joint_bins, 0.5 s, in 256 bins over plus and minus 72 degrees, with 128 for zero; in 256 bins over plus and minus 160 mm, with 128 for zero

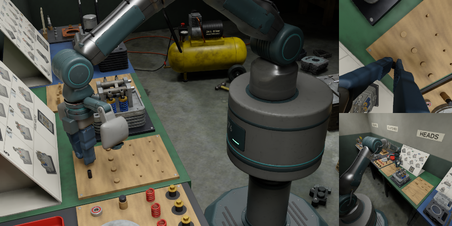R joints -18 46 74 0 60 -18, 664 210 20, 0 0 -100, -59 80 0, 9. Torso joints 52. Base. Camera 668 1071 635, -22 -83 -51, -96 27 -4

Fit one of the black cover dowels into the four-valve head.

130 117 128 128 140 127 16 128 128 128 128
